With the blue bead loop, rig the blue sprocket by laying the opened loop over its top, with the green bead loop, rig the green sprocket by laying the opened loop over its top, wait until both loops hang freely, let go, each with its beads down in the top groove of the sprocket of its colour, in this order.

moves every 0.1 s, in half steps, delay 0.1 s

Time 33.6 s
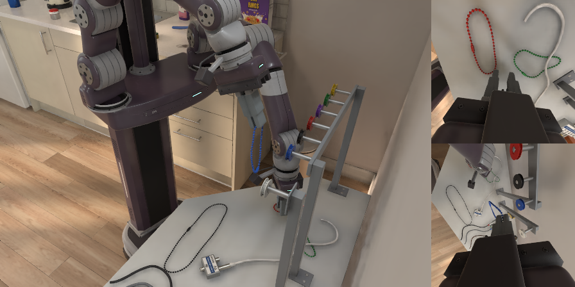C537 R522595391536591478577458452004e447523444 L548683413506600493509493401021e523576460

hold
hold
hold
hold
hold
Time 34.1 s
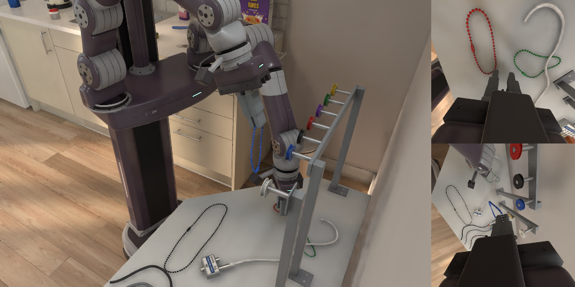C537 R522595391536591478577458452004e447523444 L548683413506600493509493401021e523576460

hold
hold
hold
hold
hold
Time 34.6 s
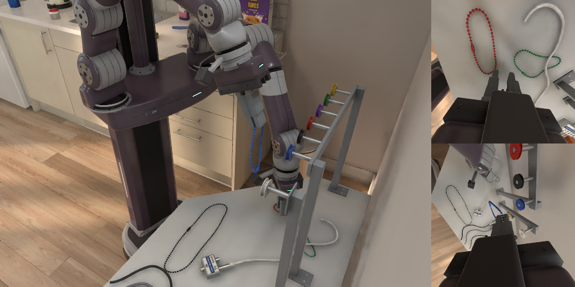C537 R522595391536591478577458452004e447523444 L548683413506600493509493401021e523576460

hold
hold
hold
R507498496 L512502495
R518500490 L525508486
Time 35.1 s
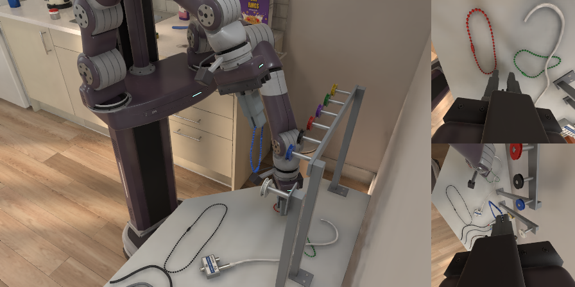C537 R522595391536591478577458452004e447523444 L548683413506600493509493401021e523576460

R528502484 L534514481500502500500
R534502481 L538516480
R534502481 L531516484
R528502484 L522514489
R522500486 L513514494
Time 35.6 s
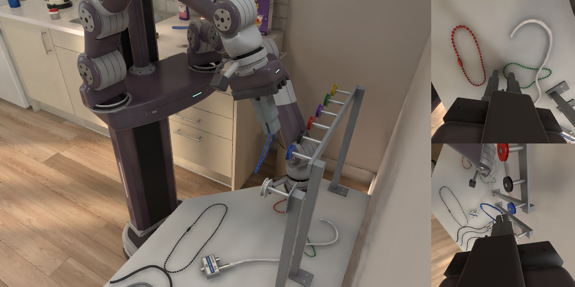C537 R530596386535591478577458452004e454527439 L556687408505600494509493401021e527586459

R519500489 L503514500
R519502489 L498512501
R518502490 L500508500499500498490
R516504491
R512508492 L500504500500500500495
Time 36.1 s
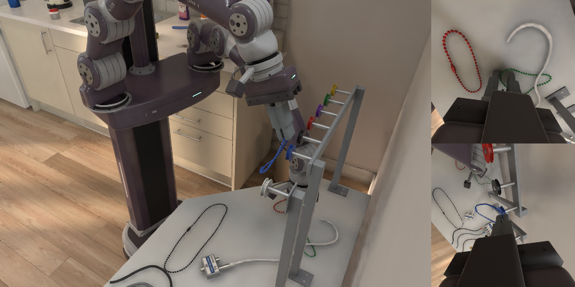C537 R536596383536591478577458452004e460532435 L558691407506600493509493401011e528591459

R509512495
R503512497
hold
R498500501
hold
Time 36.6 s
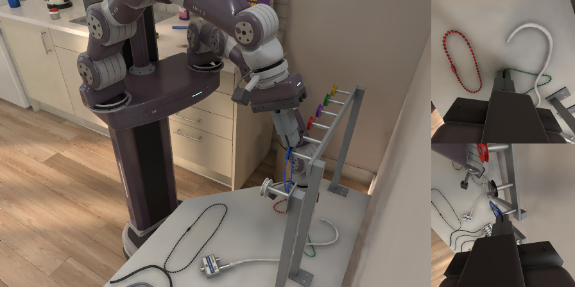C537 R538599381536591478577458452004e462534434 L558691407506600494509493401004e528591459

hold
hold
hold
hold
hold
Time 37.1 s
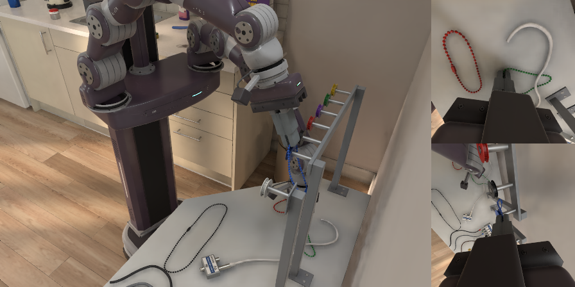C537 R538599381536591478577458452004e462534434 L558691407506600494509493401004e528591459

hold
hold
hold
hold
hold
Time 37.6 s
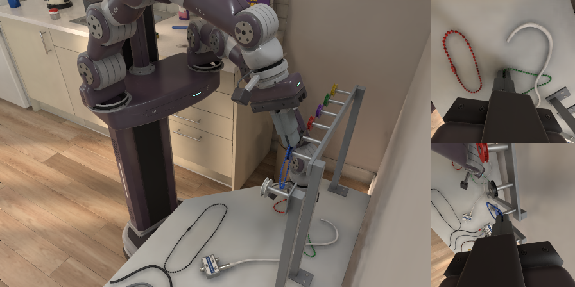C537 R538599381536591478577458452004e462534434 L558691407506600494509493401004e528591459

hold
hold
hold
hold
hold
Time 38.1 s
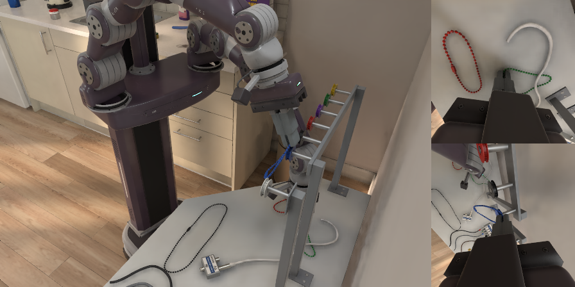C537 R538599381536591478577458452004e462534434 L558691407506600494509493401004e528591459

hold
hold
hold
hold
hold
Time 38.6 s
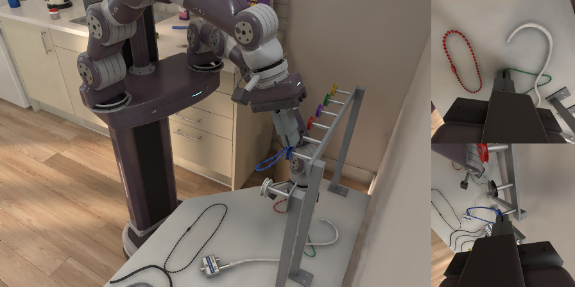C537 R538599381536591478577458452004e462534434 L558691407506600494509493401004e528591459

hold
hold
hold
hold
hold
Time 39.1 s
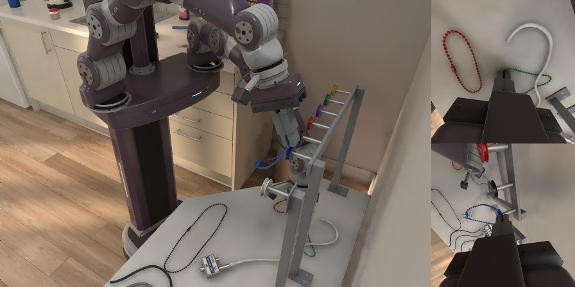C537 R538599381536591478577458452004e462534434 L558691407506600494509493401004e528591459

hold
hold
hold
hold
hold
